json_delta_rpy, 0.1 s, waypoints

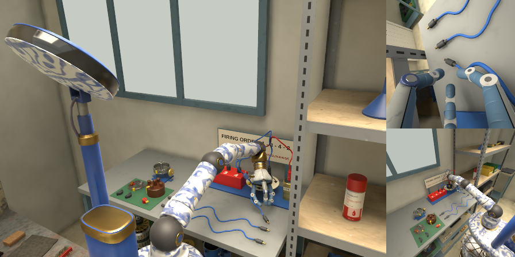R 554 -159 61, -55 -36 -75, 64 40 -66, 26, tips 0 -21 147, 18 10 147, -18 10 147. Base. Camera -582 -553 879, 78 52 -36, 53 -84 -5

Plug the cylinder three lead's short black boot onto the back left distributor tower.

{"arm": {"position": {"x": -18.5, "y": -5.5, "z": -21.1}, "rotation": {"roll": -2.8, "pitch": 4.6, "yaw": 13.7}, "grip": 0.19, "thumb": {"thumb_x": 0.0, "thumb_y": -0.1, "thumb_z": 0.0}, "index": {"index_x": 0.1, "index_y": 0.7, "index_z": 0.3}, "middle": {"middle_x": -0.3, "middle_y": 0.1, "middle_z": 0.1}}, "base": {"forward": -0.1, "left": 0.1, "turn_left": 0.0}}
